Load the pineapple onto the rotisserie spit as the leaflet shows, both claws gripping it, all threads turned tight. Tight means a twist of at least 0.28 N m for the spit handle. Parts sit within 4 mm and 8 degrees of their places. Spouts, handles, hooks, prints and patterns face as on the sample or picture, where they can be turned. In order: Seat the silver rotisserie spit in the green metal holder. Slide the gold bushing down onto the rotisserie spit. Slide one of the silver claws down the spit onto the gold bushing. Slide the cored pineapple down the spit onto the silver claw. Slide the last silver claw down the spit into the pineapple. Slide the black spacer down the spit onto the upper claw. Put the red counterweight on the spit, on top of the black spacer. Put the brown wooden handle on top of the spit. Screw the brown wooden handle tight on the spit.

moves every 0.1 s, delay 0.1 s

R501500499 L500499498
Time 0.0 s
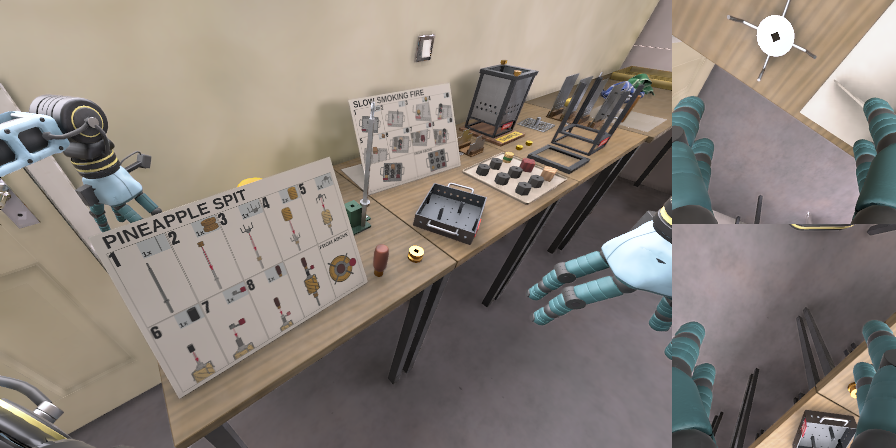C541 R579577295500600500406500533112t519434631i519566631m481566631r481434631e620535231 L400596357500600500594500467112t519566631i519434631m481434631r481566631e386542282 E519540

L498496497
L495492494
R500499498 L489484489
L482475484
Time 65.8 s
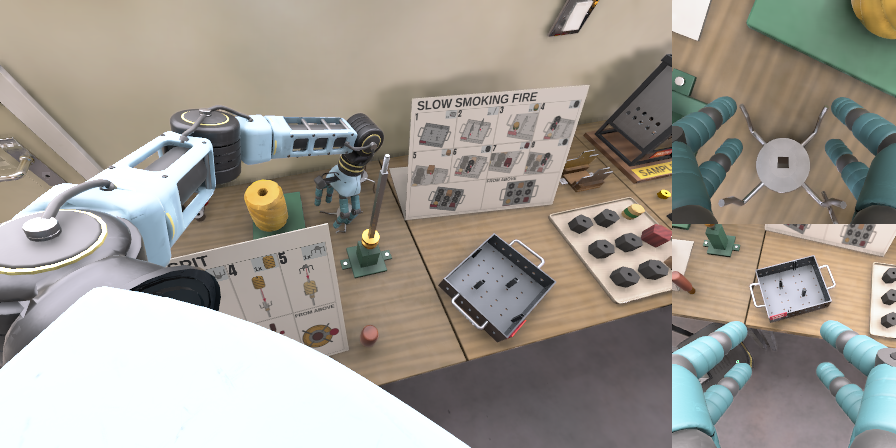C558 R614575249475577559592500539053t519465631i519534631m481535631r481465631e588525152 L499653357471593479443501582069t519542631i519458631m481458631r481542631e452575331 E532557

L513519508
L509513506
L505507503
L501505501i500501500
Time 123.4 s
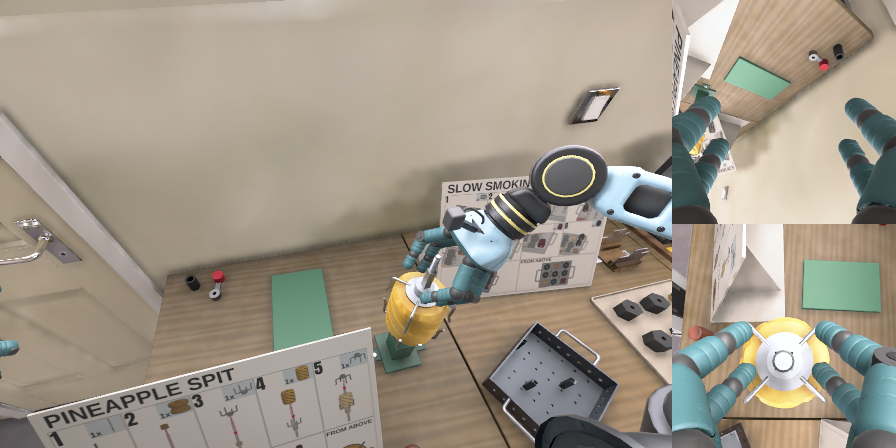C547 R537596309444581487477500597045t519469631i519530631m481531631r481469631e623551264 L396585286539582542427500568088t518551631i519447631m481448631r481552631e381557188 E487547

R543477510500513500500 L505530533500491501500t500488500i500511500m500512500r500489500
R544479511500520500500 L505532535500489501500t500488500i500511500m500512500r500489500
R544483512500527500500 L505532535500488501500t500488500i500511500m500512500r500489500
R545486513500532501500 L505532535500487501500t500495500i500511500m500511500r500489500
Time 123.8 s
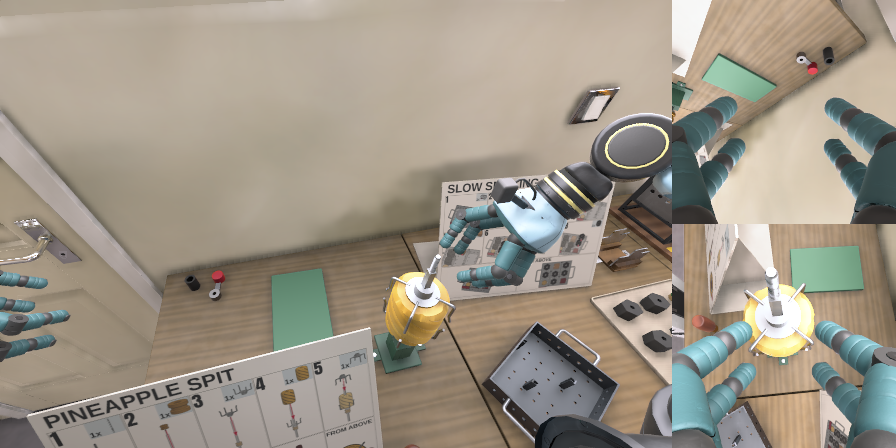C547 R551588313442581495491500600045t519469631i519531631m481531631r481469631e625544252 L397595297535583544421500561060t518536631i519459631m481462631r481540631e378555196 E487547

R544488513500531501500 L505533536500486501500t500496500i500510500m500505500r500495500
R541488513500528501500 L505533536499486501500i500505500m500504500r500495500
R534490511500521500500 L505533536499486501500i500502499m500503499r500497499
R525493508500513500500 L505533537499486501500t500493499i500508498m500511498r500489498
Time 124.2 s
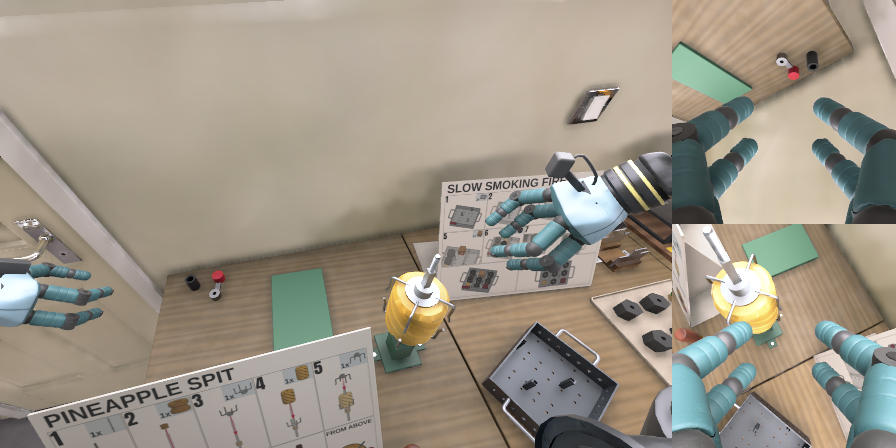C547 R566583319443581516528500596045t519469631i519531631m481531631r481469631e623538238 L399607310527583548412501548042t518529631i519470632m481471631r481531631e374555208 E487547

R516495505 L504533537500486502500t500499500i500502500m500501500r500498500
L505533537500486501500t500501500
R502499500500501499500 L505532536500485501500e502507545
L505532536499484501500e505506547
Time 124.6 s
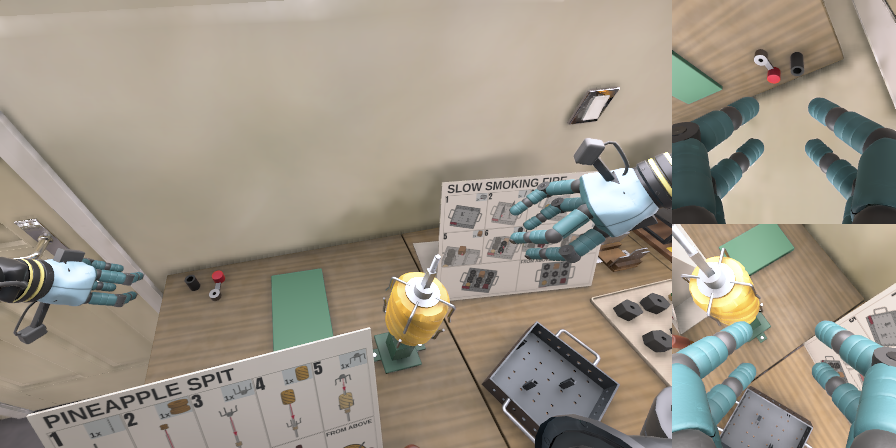C547 R573581321445581523539500592045t519469631i519531631m481531631r481469631e622537234 L400618322519584550406500535035t518525631i519474631m481476631r481525631e373557223 E487547

R500500498 L504532536499484501500
L504532536499484501500
L505532537500484501500
L505532537499484501500
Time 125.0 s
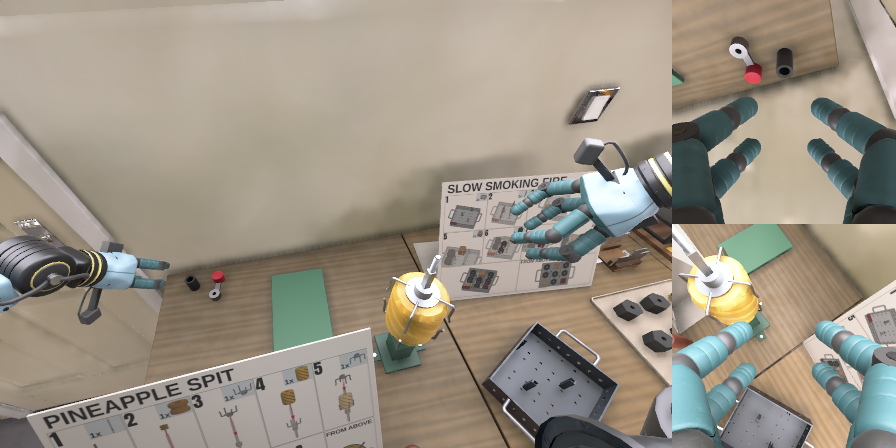C547 R573581321446581523539500592045t519469631i519531631m481531631r481469631e622537234 L401631337508585551401501515038t518527631i519473631m481473631r481527631e375560239 E487547

L505533536499484501500
L504534533499485501500
L504533528500487500500
L502530522500490500500
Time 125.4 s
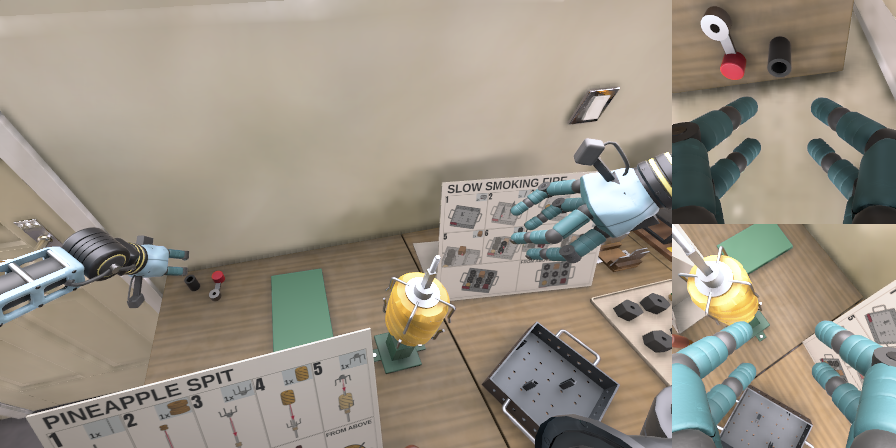C547 R573581321446581523539500592045t519469631i519531631m481531631r481469631e622536234 L403642348499586551400500498038t518527631i519473631m481473631r481527631e382566254 E487547

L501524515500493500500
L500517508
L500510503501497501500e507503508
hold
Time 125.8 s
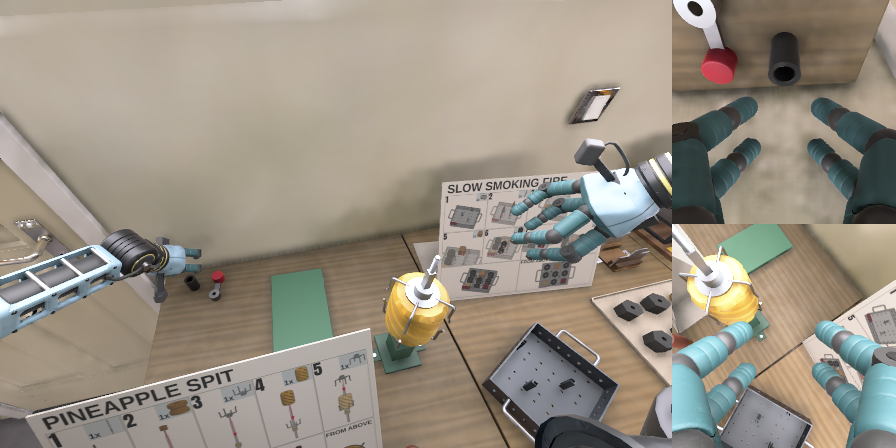C547 R573581321446581523539500592045t519469631i519531631m481531631r481469631e622536234 L404653356494587549401500487038t518527631i519473631m481473631r481527631e389571262 E487547

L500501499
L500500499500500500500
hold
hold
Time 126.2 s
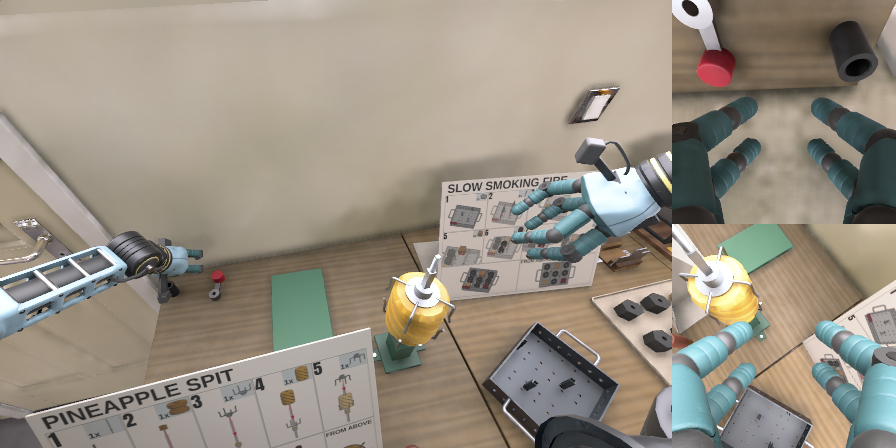C547 R573581321446581523539500592045t519469631i519531631m481531631r481469631e622536234 L404654356492586550401500485038t518527631i519473631m481473631r481527631e389571263 E487547

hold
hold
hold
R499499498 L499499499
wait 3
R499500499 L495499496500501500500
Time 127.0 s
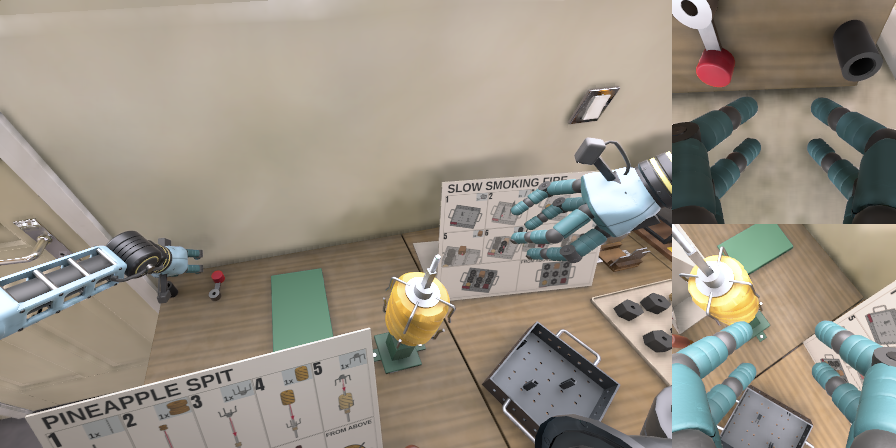C547 R573581321446581523539500592045t519469631i519531631m481531631r481469631e622536234 L403654356492586550401500485038t518527631i519473631m481473631r481527631e389571263 E487547

L490498494500502500500
L482497490500504500500
L476497488500505500500
L473499486500505500500
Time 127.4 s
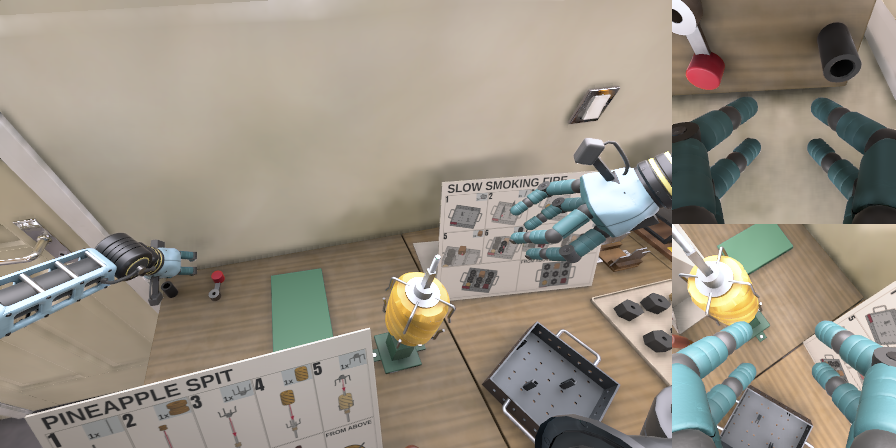C547 R573581321446581523539500592045t519469631i519531631m481531631r481469631e622536234 L399653354494587550401500488038t518527631i519473631m481473631r481527631e388570261 E487547

L474500487500505500500
L480502490500504500500
L488502494
L495502496
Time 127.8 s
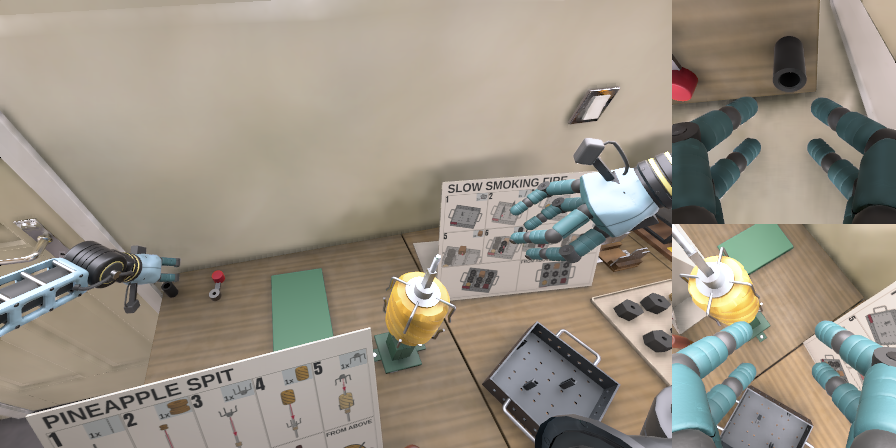C547 R573581321446581523539500592045t519469631i519531631m481531631r481469631e622537234 L391654351497587550400500494038t518527631i519473631m481473631r481527631e384570256 E487547

hold
hold
hold
L500502499
L500505500
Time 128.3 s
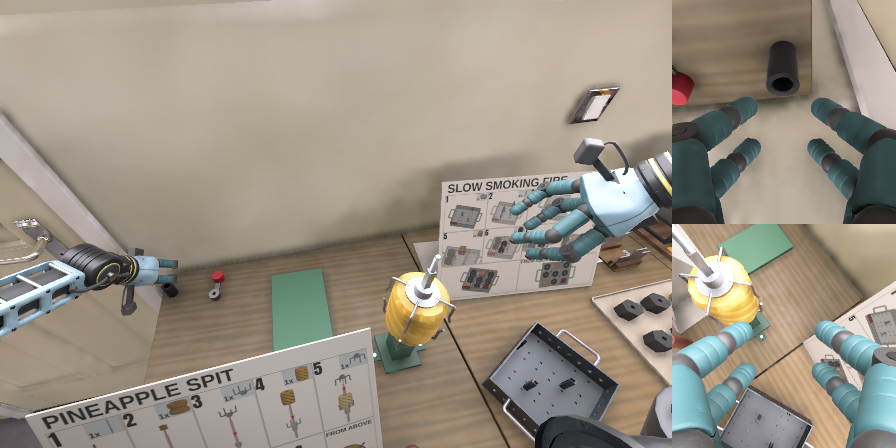C547 R573581321446581523539500592045t519469631i519531631m481531631r481469631e622537234 L391654350497587550400500494038t518527631i519473631m481473631r481527631e384570256 E487547

L501510500
L501515500500500499500
L501517499
L500516498
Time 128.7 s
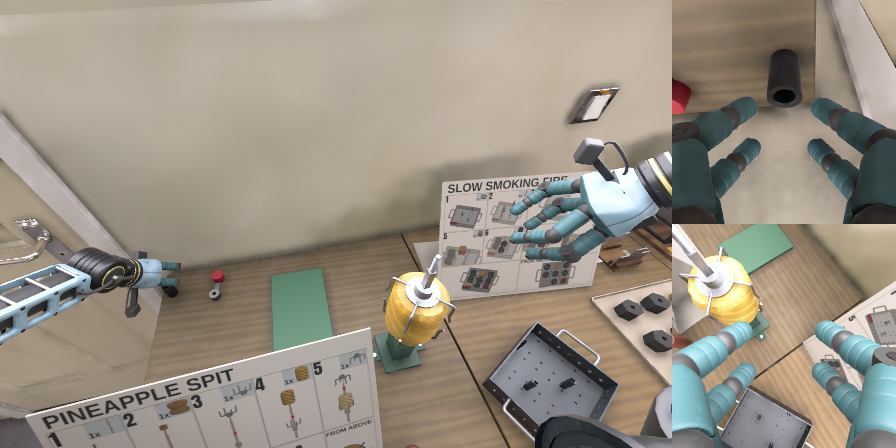C547 R573581321446581523539500592045t519469631i519531631m481531631r481469631e622536234 L391658350497587550400500494038t518527631i519473631m481473631r481527631e385572257 E487547

L501512498
L500507499
L500503499
hold
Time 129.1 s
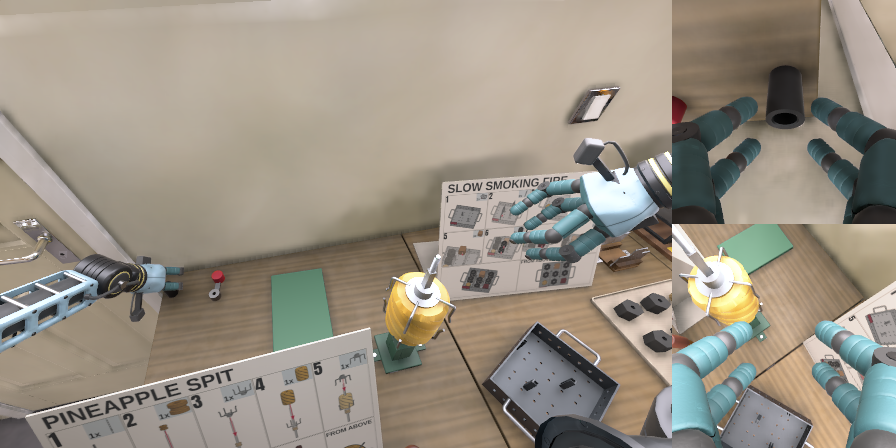C547 R573581321446581523539500592045t519469631i519531631m481531631r481469631e622536234 L391662350498587550400501494038t518527631i519473631m481473631r481527631e387574258 E487547

hold
Lt500494500i500505500m500505500r500494500
Lt500490500r500490500
Lt500495500i500506500m500505500r500495500
Lt500495500i500506500m500505500r500494500
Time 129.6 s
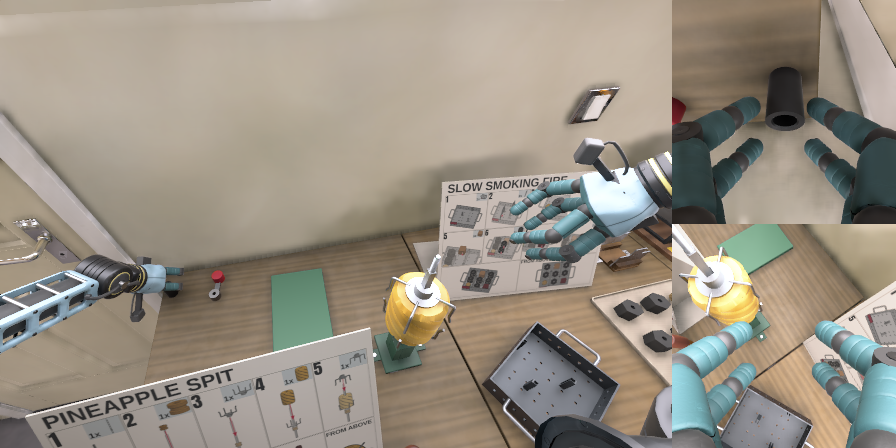C547 R573581321446581523539500592045t519469631i519531631m481531631r481469631e622536234 L391663350498587550400501494033t518524631i519475631m481475631r481525631e387574258 E487547

Lt500501500i500505500m500505500
L500499499t500499499i500502499m500501499r500498499
Lt500494498i500508497m500507498r500492497
Lt500488496i500515494m500514495r500485494
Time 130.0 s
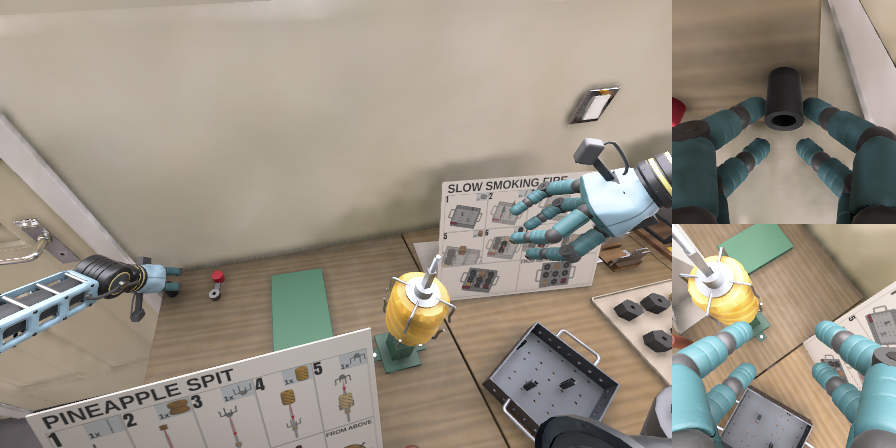C547 R573581321446581523539500592045t519469631i519531631m481531631r481469631e622537234 L391663350498587550400501494024t518521631i519480631m481481631r481518631e387574258 E487547

Lt500487496i500519493m500517494r500483493
Lm500512495r500488495
Lt500487496i500520492m500507497r500493497
L500497499t500488496i500519493m500505498r500495498
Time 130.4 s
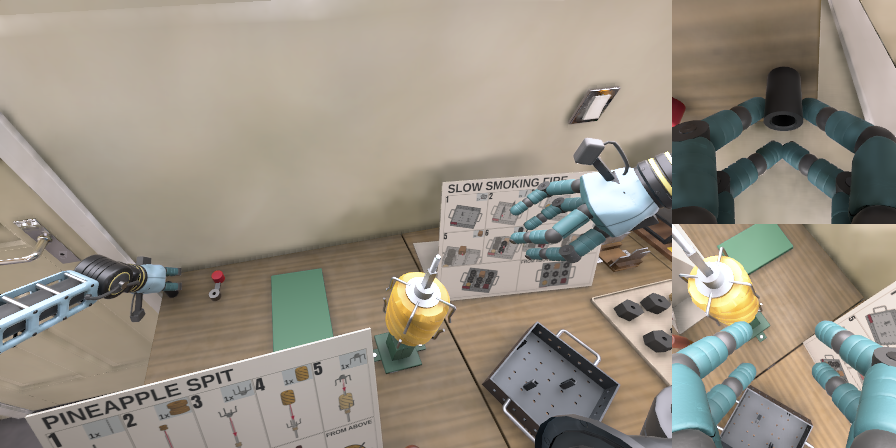C547 R573581321446581523539500592045t519469631i519531631m481531631r481469631e622536234 L391663350498587550400501494020t518518630i519481631m481493627r481505626e387574258 E487547

L500494499i500518493m500504498r500496498
L500488499t500490497i500516494m500503499r500498499
L500483499t500491497i500515495m500502499r500499500
L500482499i500514495m500501500
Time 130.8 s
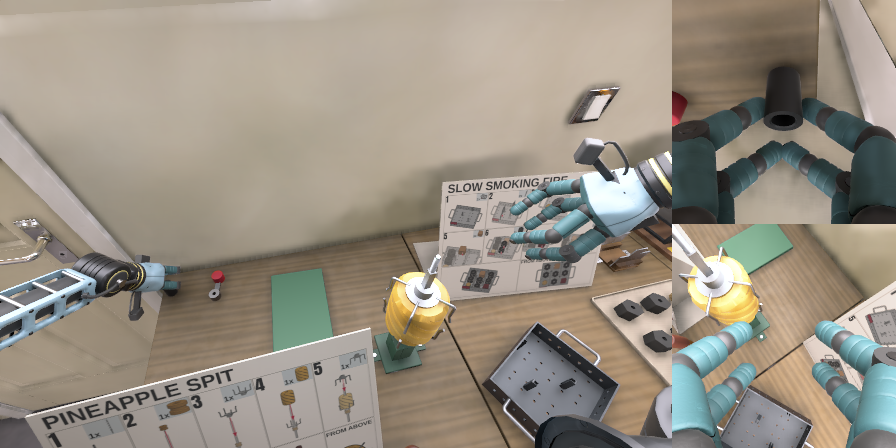C547 R573581321446581523539500592045t519469631i519531631m481531631r481469631e622536234 L391660350498587550400501494021t518518631i519481631m481493627r481506626e386574257 E487547

R500499498 L500484499t500491497i500513496r500500501
L500490498t500492498m500499500
Li500512496
Lt500493498m500499500r500501500
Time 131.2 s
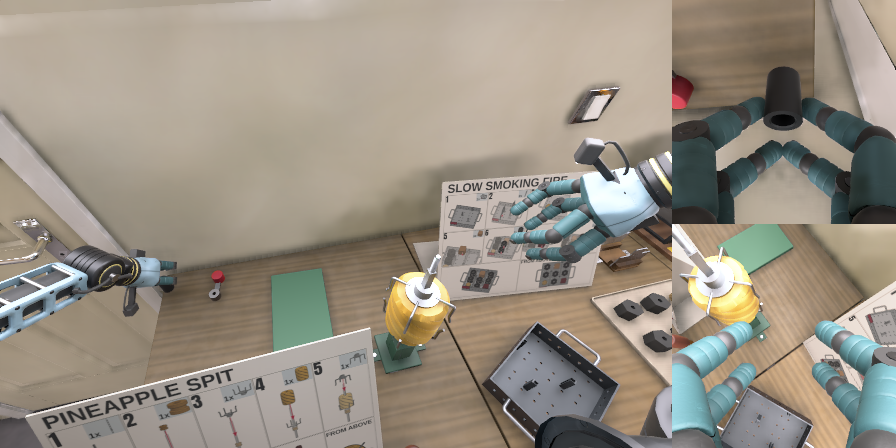C547 R573581321446581523539500592045t519469631i519531631m481531631r481469631e622536234 L391656350498587550400500494021t518518631i519481631m481492628r481506628e384571256 E487547

Lt500494498i500510497m500498501r500502500
Lt500495498i500509497m500497501r500503501
L501499499t500495499i500508498r500504502
L504496498500501500500r500502501e500495502
L510493496500503500500t500493498i500511497m500501500r500499500
L519487494500505500500r500498499
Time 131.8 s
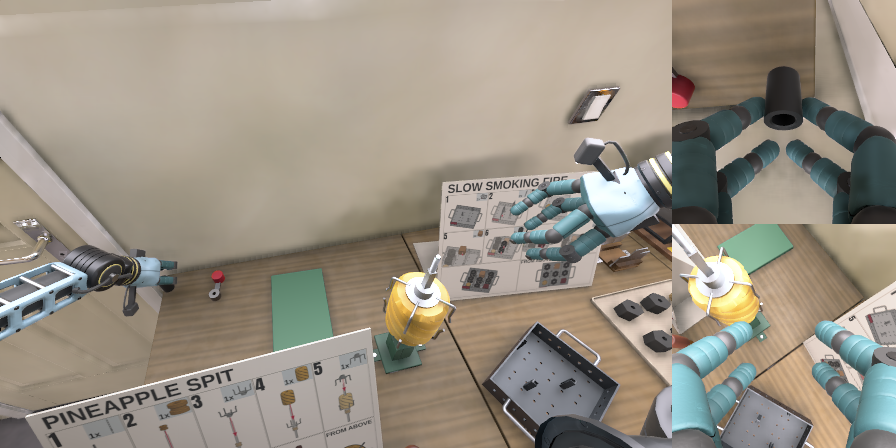C547 R573581321446581523539500592045t519469631i519531631m481531631r481469631e622536234 L391655350498587550400500495022t518518631i519480631m481489628r481510629e384571256 E487547

L529481491500507500500t500494498i500510497m500500501r500500499
L540473488500509500500t500495498i500508497m500498500r500502500
L548469486500511500500t500496499i500507498m500497501r500503501
L553465485500512500500i500506498m500497501r500503501
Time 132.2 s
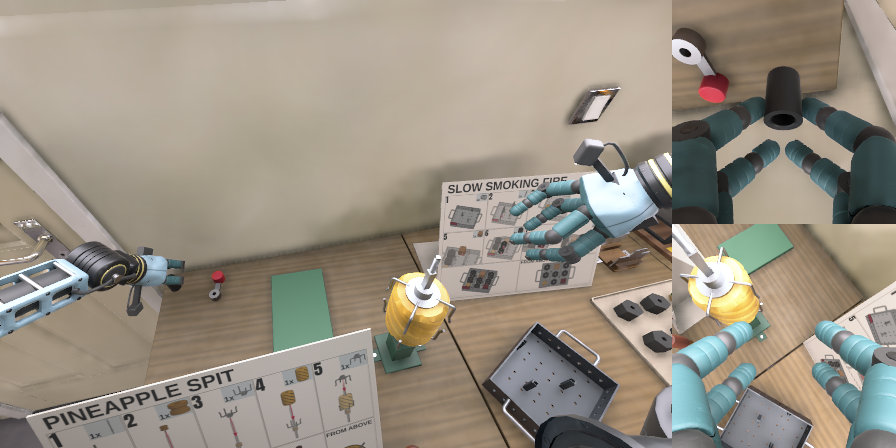C547 R573581321446581523539500592045t519469631i519531631m481531631r481469631e622536234 L400650348501587550400500502022t518518631i519481631m481489629r481509628e382567254 E487547

L555465485499512500500t500494498i500510497m500501500r500499500
L555464485499512500500t500493498i500511497m500503499r500497499e499488502
L555465485499513499500t500492498i500512497m500504499r500496499e500486504
Re501503501 L555464485500513499500
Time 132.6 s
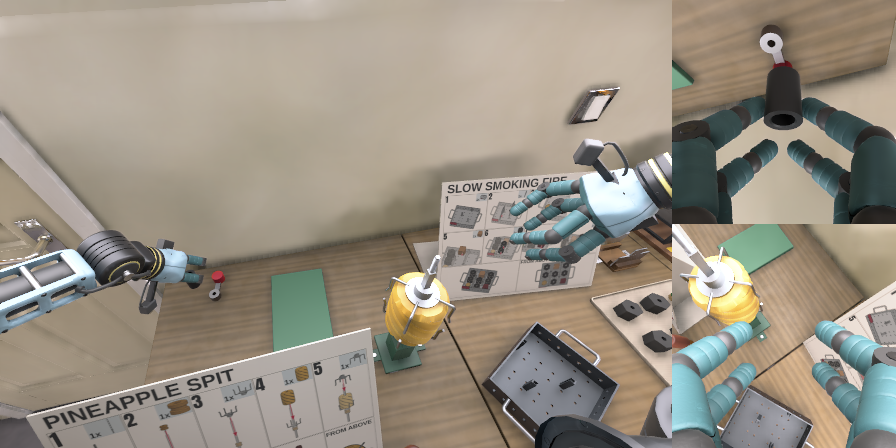C547 R573581321446581523539500592045t519469631i519531631m481531631r481469631e622536234 L419638343508587549401500516022t518518631i519481631m481488629r481510629e381564252 E487547

L555464484500513499500t500494498i500510497m500501500r500499500
L556464484500513500500t500495498i500508497m500497501r500503501
L555464485500513500500t500496499i500507498m500495502r500505502
L555464485499513500500t500497499i500506498m500495501
